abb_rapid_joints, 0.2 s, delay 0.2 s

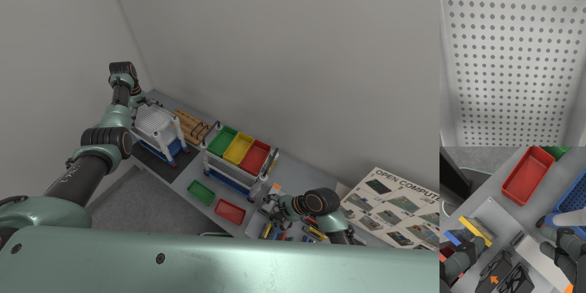R joints -30 23 133 40 -93 3, 261 -201 166, 2 37 -93, 96 24 11, 66, tips 0 -42 146, 12 41 147, -12 41 147. L joints 59 16 43 8 -102 -44, 658 400 297, 0 0 -100, -85 52 0, 126, tips 0 91 135, 12 -90 136, -12 -91 136. Torso joints 829. Base. Head 3 55. Camera 125 5 828, 57 3 -82, 5 -100 0
T_ROB_R: MoveAbsJ [-30.1,23.0,133.1,40.4,-92.8,2.7], vmax, fine, tool0;
T_ROB_R: g_MoveTo 66.2;
T_ROB_R: Set_thumb [0.0,-42.4,145.5];
T_ROB_R: Set_index [11.5,40.9,146.9];
T_ROB_R: Set_middle [-11.5,41.0,147.3];
T_ROB_L: MoveAbsJ [58.7,16.3,43.1,8.4,-102.4,-43.7], vmax, fine, tool0;
T_ROB_L: g_MoveTo 126.1;
T_ROB_L: Set_thumb [0.0,90.8,134.7];
T_ROB_L: Set_index [11.5,-90.2,136.0];
T_ROB_L: Set_middle [-11.5,-90.9,136.2];
Set_torso [828.9];
Set_base [0.0,0.0,0.0];
Set_head [3.1,55.0];

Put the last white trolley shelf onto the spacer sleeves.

T_ROB_R: MoveAbsJ [-17.9,32.2,124.1,45.1,-91.8,15.5], vmax, fine, tool0;
T_ROB_R: g_MoveTo 126.1;
T_ROB_R: Set_thumb [0.0,-83.4,140.0];
T_ROB_R: Set_index [11.5,83.8,140.4];
T_ROB_R: Set_middle [-11.5,84.3,140.4];
T_ROB_L: MoveAbsJ [58.1,17.7,52.7,10.0,-108.2,-42.7], vmax, fine, tool0;
T_ROB_L: Set_thumb [0.0,101.5,125.8];
T_ROB_L: Set_index [11.5,-101.4,129.5];
T_ROB_L: Set_middle [-11.5,-101.5,129.2];
Set_base [0.0,0.1,0.0];
